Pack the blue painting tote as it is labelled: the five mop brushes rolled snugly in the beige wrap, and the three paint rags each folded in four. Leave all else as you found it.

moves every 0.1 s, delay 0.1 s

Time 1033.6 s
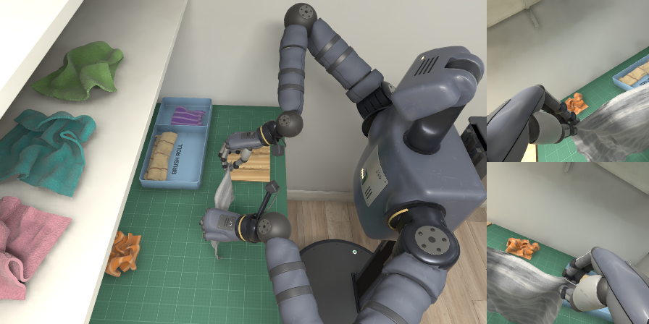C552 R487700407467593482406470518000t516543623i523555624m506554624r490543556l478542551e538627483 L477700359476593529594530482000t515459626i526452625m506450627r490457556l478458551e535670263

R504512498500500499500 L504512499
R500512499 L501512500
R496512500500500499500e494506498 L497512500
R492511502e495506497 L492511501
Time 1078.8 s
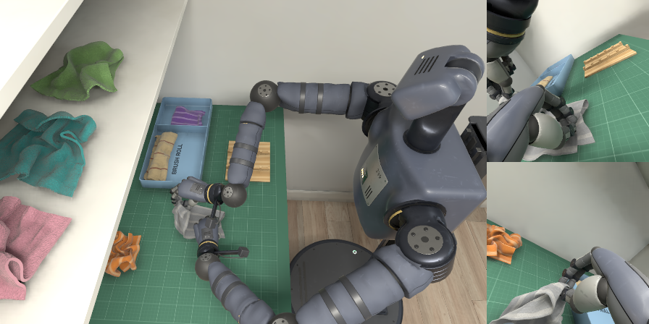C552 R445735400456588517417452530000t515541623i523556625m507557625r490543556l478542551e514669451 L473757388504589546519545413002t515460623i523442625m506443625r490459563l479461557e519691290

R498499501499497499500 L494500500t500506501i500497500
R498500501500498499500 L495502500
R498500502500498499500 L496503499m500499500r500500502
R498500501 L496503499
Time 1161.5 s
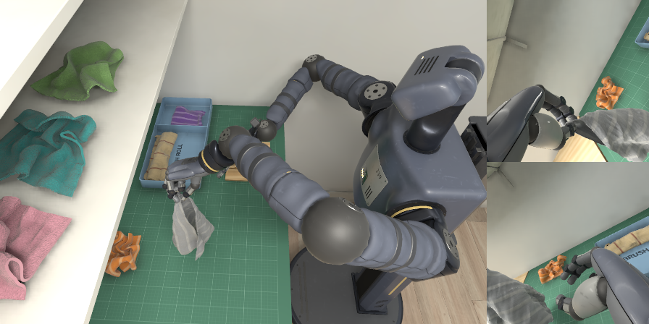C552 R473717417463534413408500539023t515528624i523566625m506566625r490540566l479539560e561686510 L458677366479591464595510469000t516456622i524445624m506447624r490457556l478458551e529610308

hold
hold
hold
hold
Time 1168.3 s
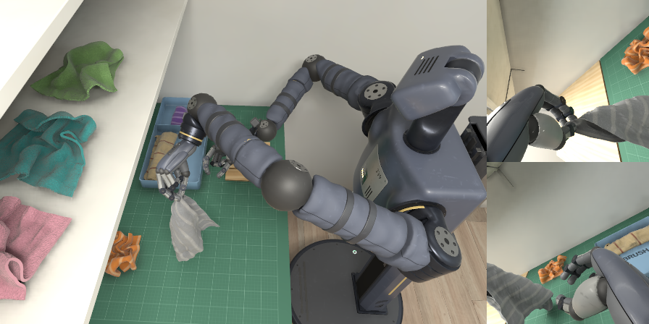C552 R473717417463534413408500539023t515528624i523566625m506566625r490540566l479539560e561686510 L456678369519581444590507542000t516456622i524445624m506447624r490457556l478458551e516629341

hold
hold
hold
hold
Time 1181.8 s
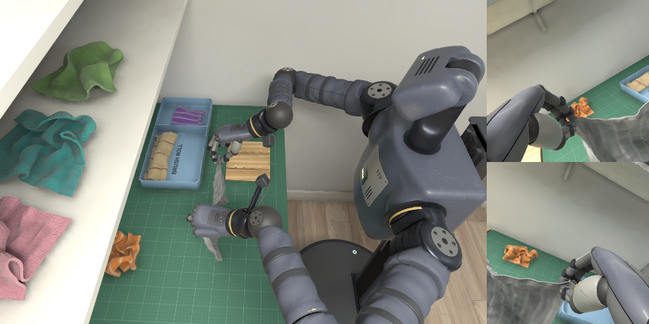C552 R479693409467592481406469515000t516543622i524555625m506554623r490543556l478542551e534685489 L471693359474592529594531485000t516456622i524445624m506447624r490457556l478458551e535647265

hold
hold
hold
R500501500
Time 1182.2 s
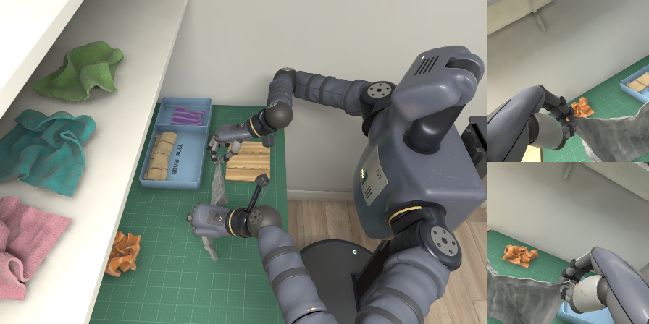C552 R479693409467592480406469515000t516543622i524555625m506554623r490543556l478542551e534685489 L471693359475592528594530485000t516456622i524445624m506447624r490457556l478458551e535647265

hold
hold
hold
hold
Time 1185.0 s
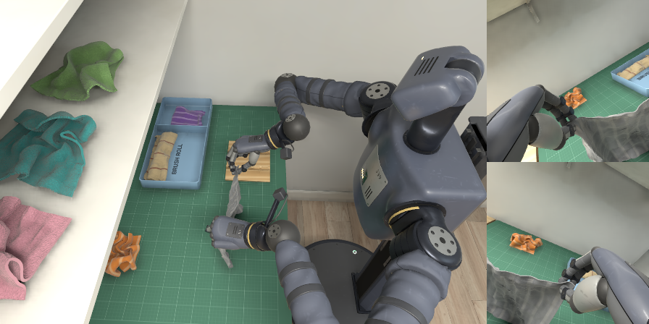C552 R493703407468593481406472518000t516543622i524555625m506554623r490543556l478542551e536690489 L483703356477593529594528483000t516456622i524445624m506447624r490457556l478458550e539653260

R500512501 L499512501500501500500
R496512502 L496512501
R494510501 L494510501
R494511501500500501500 L494510501
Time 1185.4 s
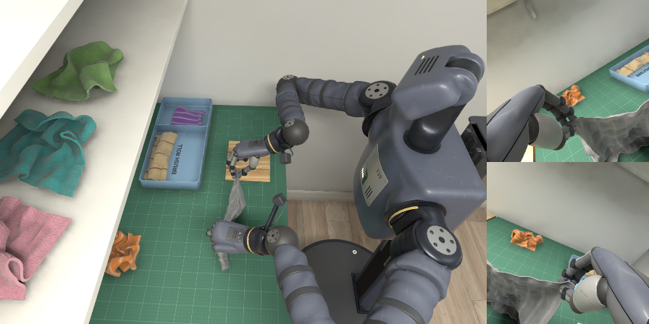C552 R492708407469593481406472518000t516543622i524555625m506554623r490543556l478542551e537693490 L482708356478593529594528482000t516456622i524445624m506447624r490457556l478458551e538655260

R494511501 L494511501500500501500
R494510501 L494511501
R494510502 L494510501
R493510502500500501500e503501503 L493509501
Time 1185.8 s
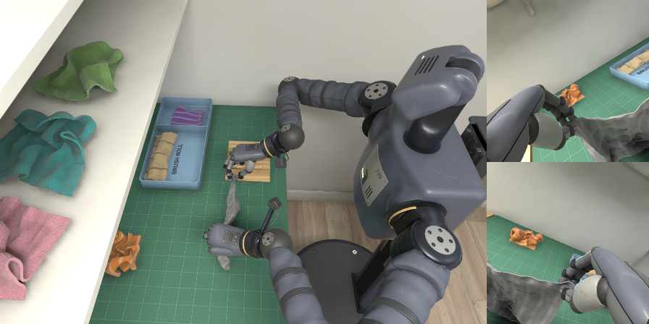C552 R490713408468593481406471518000t516543622i524555625m506554623r490543556l478542551e539695490 L479713356477593529594529482000t516456622i524445624m506447624r490457556l478458551e537657261

R492509502 L492509501500500501500
R491509502500500501500 L491509502
R490509502 L490508502
R490508502500500501500 L490508502500500501500e494502505
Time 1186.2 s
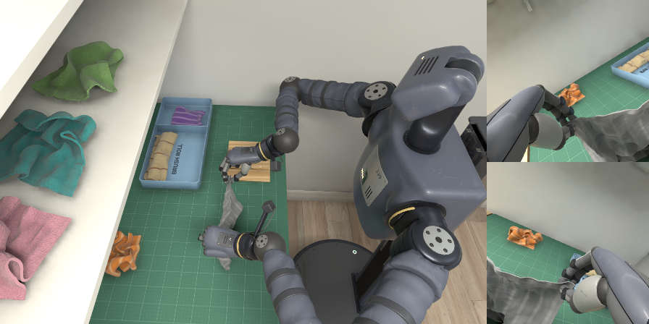C552 R486717409467592481406470518000t516543622i524555625m506554623r490543556l478542551e541696491 L476717357476593529594530482000t516456622i524445624m506447624r490457556l478458551e535660263

R490508502 L490508502e494501505
R491508502500500501500 L490509502
R490508502 L490508502501500501500
R490508501500500501500 L490508501
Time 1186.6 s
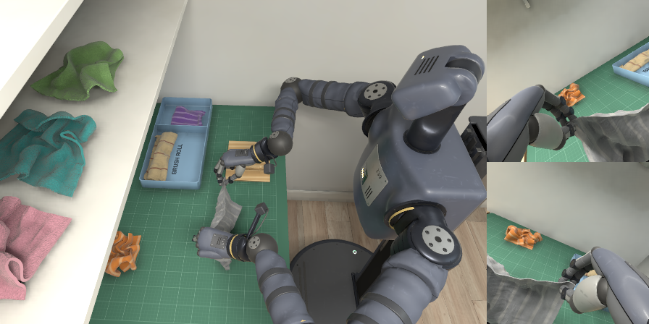C552 R481720409466592481407469518000t516543622i524555625m506554623r490543556l478542551e542697492 L471721358475592529593531482000t516456622i524445624m506447624r490457556l478458551e532661265

R490508501 L490508502500500501500
R490508502500500501500 L490508502
R489508503 L489507502500499501500
R489507502500500501500 L489507502
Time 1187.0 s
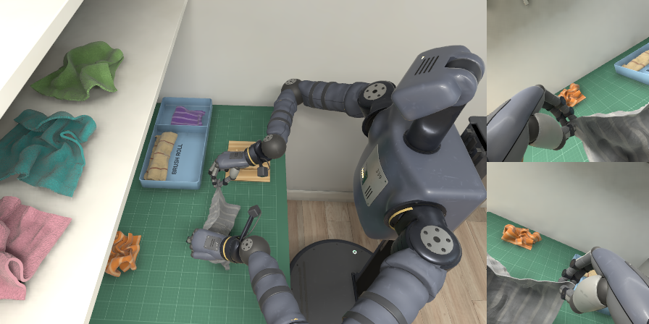C552 R477724410465592482407468518000t516543622i524555625m506554623r490543556l478542551e542698491 L466724359474592530593532482000t516456622i524445624m506447624r490457556l478458551e530664267

R489506502 L489507502500500501500
R489506502500500501500 L489506502
R489506502 L489506502500500501500
R489506502500500501500e497497499 L488505502e495502506
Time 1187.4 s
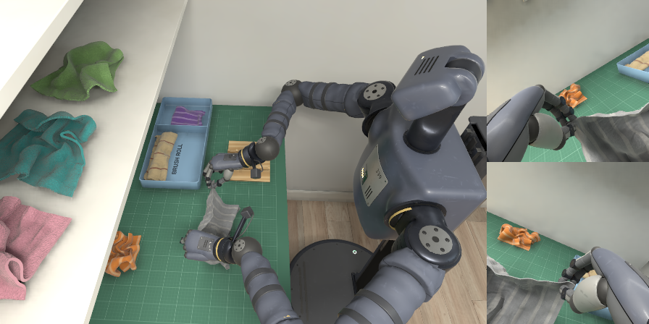C552 R472727411464591482407467518000t516543622i524555625m506554623r490543556l478542551e542699491 L462727360473592529593533482000t516456622i524445624m506447624r490457556l478458551e528666270

R488505502e497498499 L488505502501500501500e495501506
R488505503501500501500e498500498 L488505502
R488505502 L488505502500500501500
R488505502500500501500 L488505502
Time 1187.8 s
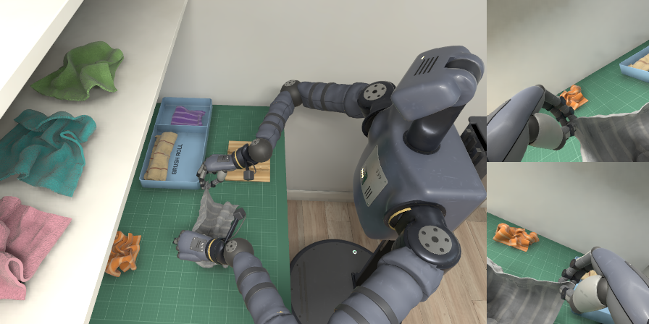C552 R467730412463591482408466517000t516543622i524555625m506554623r490543556l478542551e541699490 L456729361472591530592534482000t516456622i524445624m506447624r490457556l478458551e525667272

R488505502 L489505502500500501500
R489505503 L489505503
R488504502500500501500 L488505502
R488505502 L488505502500500501500
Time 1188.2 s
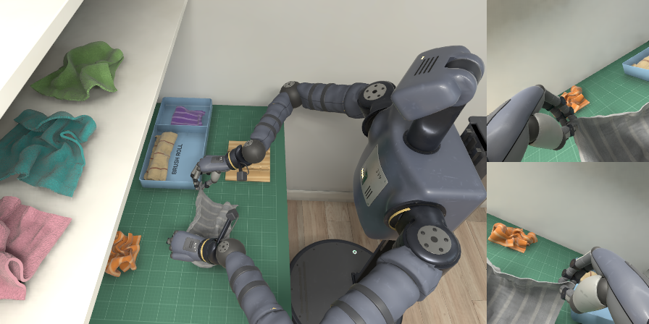C552 R461732413462591482408465517000t516543622i524555625m506554623r490543556l478542551e541699489 L451732362471591530592535482000t516456622i524445624m506447624r490457556l478458551e523669275

R488505502500500501500 L488504502
R488504503 L488504502
R488503503 L488504503500500501500
R488503502500500501500 L488504503
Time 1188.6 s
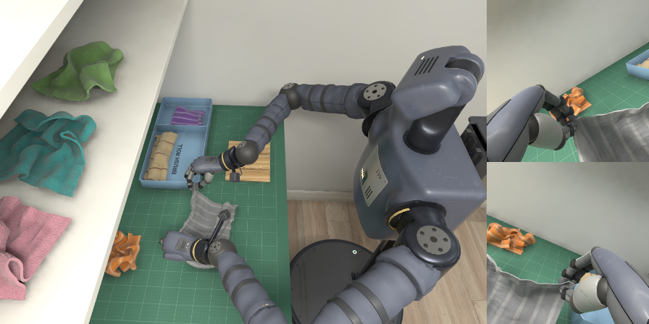C552 R456734414461591482408464517000t516543622i524555625m506554623r490543556l478542551e540700488 L446734363471591530592536482000t516456622i524445624m506447624r490457556l478458551e521670278

R487503502 L487503502
R487503502e495497496 L487502502e494499509
R488503502 L487503502501500501500e495499508
R488503503500500501500 L487503502e496502507
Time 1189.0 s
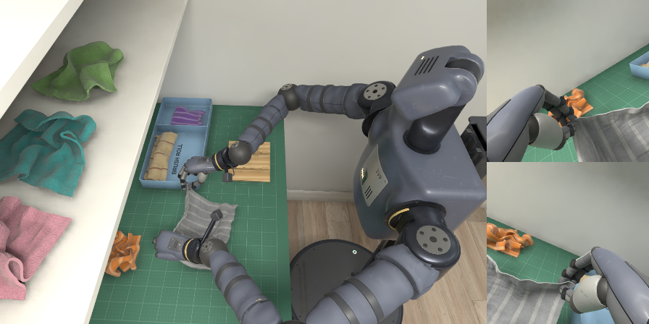C552 R450735415461590482409464517000t516543622i524555625m506554623r490543556l478542551e538700486 L440735364470590530591536482000t516456622i524445624m506447624r490457556l478458551e519671282

R487503503 L488503502
R487502502 L488502503
R488502502 L488502503
R488502502 L488503502500499501500
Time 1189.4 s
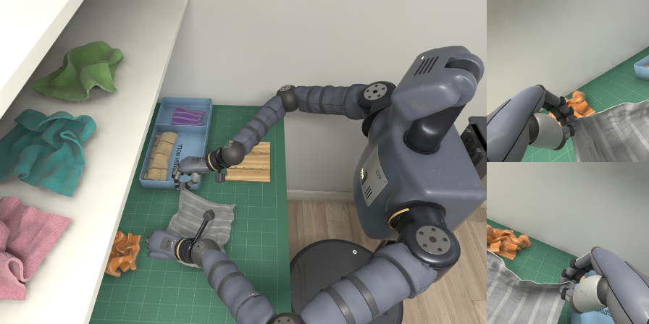C552 R445736416460590482409463517000t516543622i524555625m506554623r490543556l478542551e537700485 L434736365469590531591537482000t516456622i524445624m506447624r490457556l478458551e517672285

R492501502 L492502501
hold
hold
R501500500
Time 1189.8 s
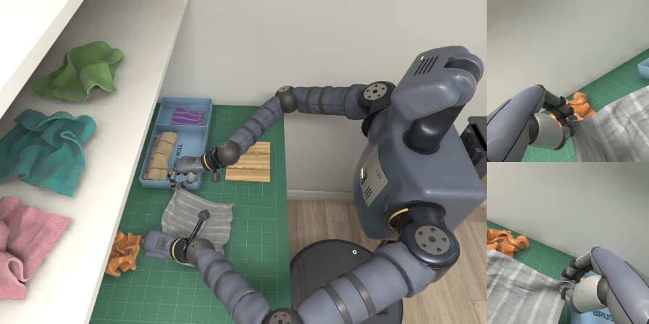C552 R442737417460590482409463517000t516543622i524555625m506554623r490543556l478542551e536700483 L432737365469590531591538483000t516456622i524445624m506447624r490457556l478458551e516673288

hold
hold
hold
R500500501
hold
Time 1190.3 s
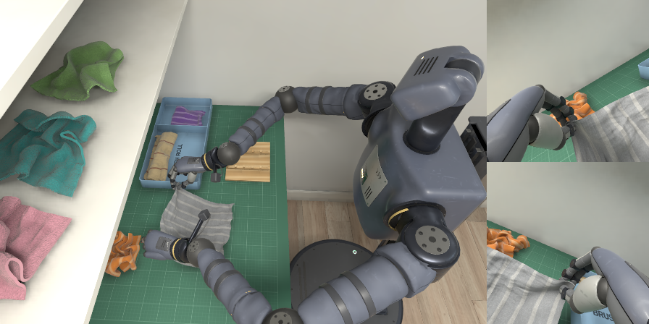C552 R442737417460590482409463517000t516543622i524555625m506554623r490543556l478542551e536700483 L432737365468590531591538483000t516456622i524445624m506447624r490457556l478458551e516673288

hold
hold
R506501499 L505501500
R511502498 L511502499
R513501498 L514501498
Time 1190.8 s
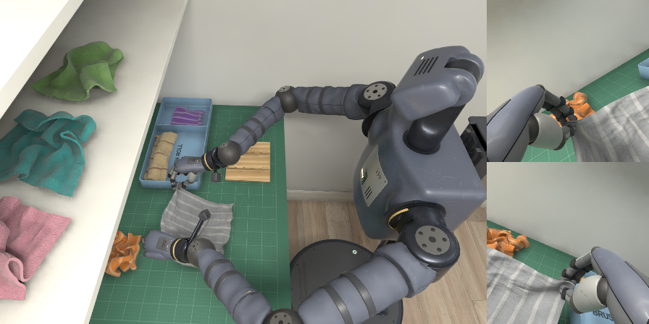C552 R443737417460590482409463517000t516543622i524555625m506554623r490543556l478542551e536700484 L432737365468590531591538483000t516456622i524445624m506447624r490457556l478458551e516674287

R513501498 L514501498
R514502498e504500504 L513502498
R513503498 L513503499500501499500
R513502498 L513502499
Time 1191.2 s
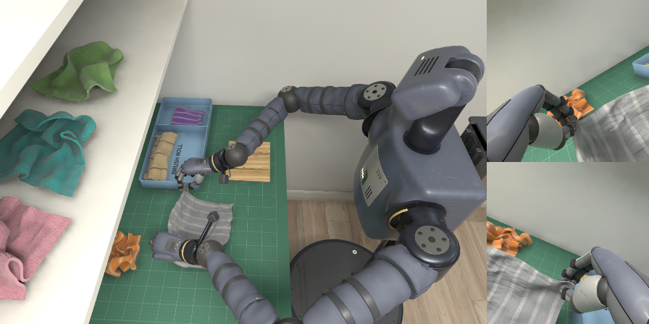C552 R448738416460590482409463517000t516543622i524555625m506554623r490543556l478542551e539701486 L438738364468590531591538483000t516456622i524445624m506447624r490457556l478458550e518675283

R513502498 L514502498e504498493
R513502498500500499500 L513502498500500499500
R513503499 L513502499
R513502499 L513502499
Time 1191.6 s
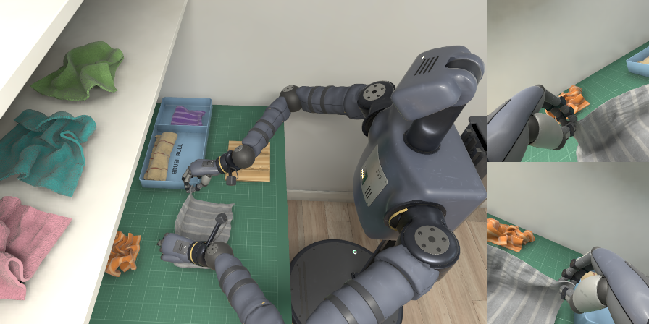C552 R454739415460590482409463517000t516543622i524555625m506554623r490543556l478542551e541702487 L444739364470590531591537482000t516456622i524445624m506447624r490457556l478458551e520675280

R513502498500500499500 L513502498
R513503498 L513503498500500499500
R513503498 L513504498
R512504499e504501503 L512504499
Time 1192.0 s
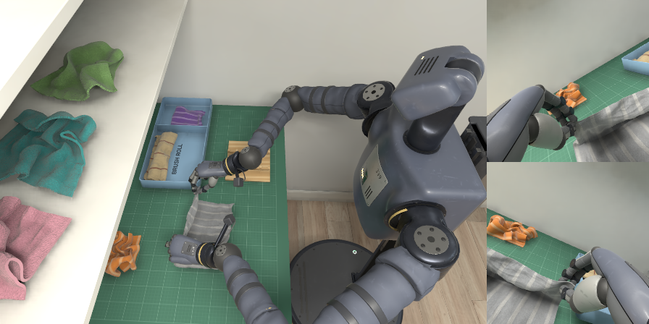C552 R460740414461591482408464517000t516543622i524555625m506554623r490543556l478542551e543704488 L450740363470590531592536483000t516456622i524445624m506447624r490457556l478458550e522676278

R512504498e503500503 L512504499
R513504498500500499500 L513504498499500499500
R513505498 L513505497
R512505498 L513504499
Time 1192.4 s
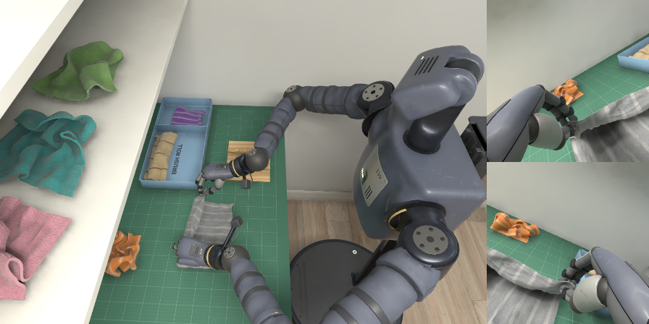C552 R465742414462591482408465518000t516543622i524555625m506554623r490543556l478542551e545704490 L455742362471591530592535482000t516456622i524445624m506447624r490457556l478458550e524677275

R512504498 L512504499
R513504499500500499500 L512504498e503501497
R512504499 L512504498500500499500
R507502499 L507502499
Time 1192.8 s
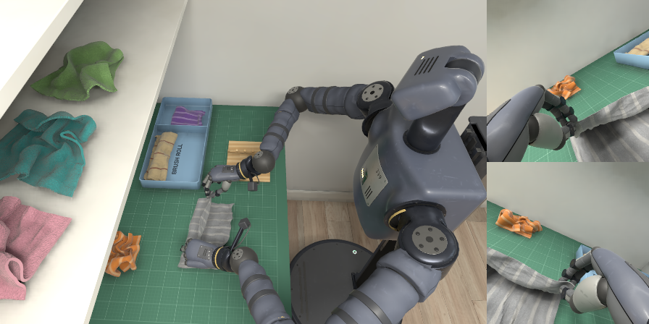C552 R471744413462591482408465518000t516543622i524555625m506554623r490543556l478542551e547706490 L460744361471591530592535482000t516456622i524445624m506447624r490457556l478458551e526678273

L502501500
hold
hold
hold
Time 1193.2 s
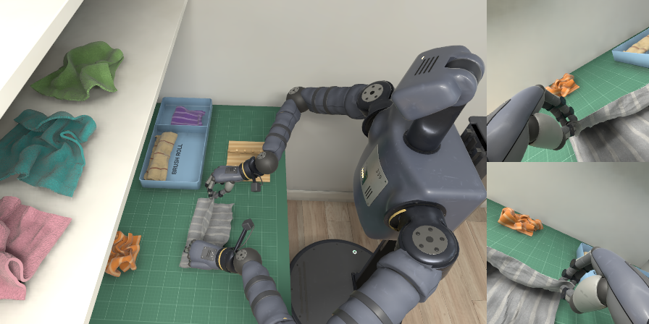C552 R472745413463591482408466518000t516543622i524555625m506554623r490543556l478542551e548706491 L462744361472591530592534482000t516456622i524445624m506447624r490457556l478458551e527678273

R504503499500500503500 L504503499501500503500
R508507498501500505500 L508506498501500505500
R510508497501500506500 L510508497501500506500
R509507497501500506500 L509507497501500506500
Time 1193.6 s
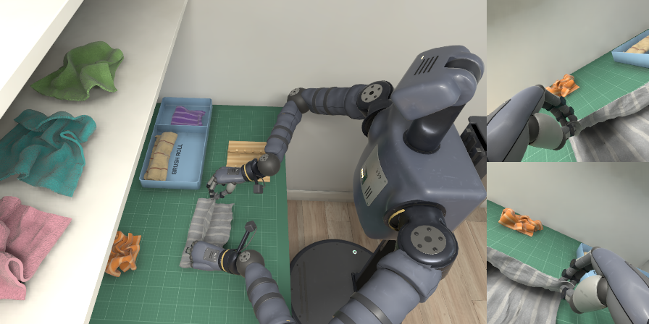C552 R474746412459590483409462517000t516543622i524555625m506554623r490543556l478542551e549708491 L464746361469590530591538482000t516456622i524445624m506447624r490457556l478458551e528681272

R509508497501500506500 L509508497501500506500
R509508497501500506500 L509508498502500506500
R509508498501500506500 L509509498502500506500
R508508498501500506500e505506499 L508508498501500506500
